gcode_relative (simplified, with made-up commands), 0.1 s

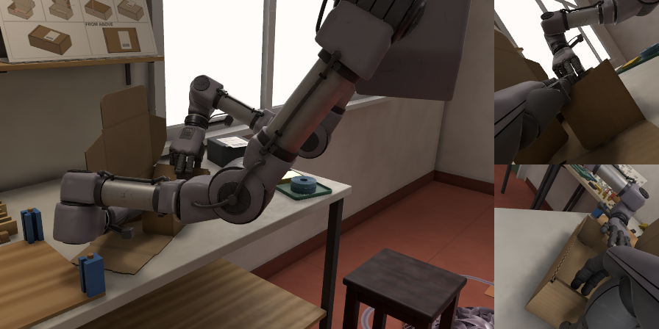R 488 -144 56, 1 3 -100, -1 100 3, 44, tips 15 25 124, 24 83 125, 5 85 125, -11 40 64, -27 38 60. L 514 74 10, -5 -59 -81, -9 81 -58, 28, tips 51 -105 74, 30 -143 97, 5 -154 102, -20 -145 97, -44 -123 85. Base. Camera 9 912 472, 28 -91 -31, -95 -30 3

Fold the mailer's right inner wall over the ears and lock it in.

T1 G91 G1 X-0.3 Y-1.1 Z-1.2 A0.0 B0.0 C0.0 S42.2
T2 G91 G1 X0.0 Y0.0 Z0.0 A0.0 B0.0 C0.0 S29.8
T2 M100 (thumb) -1.1 -0.3 0.1
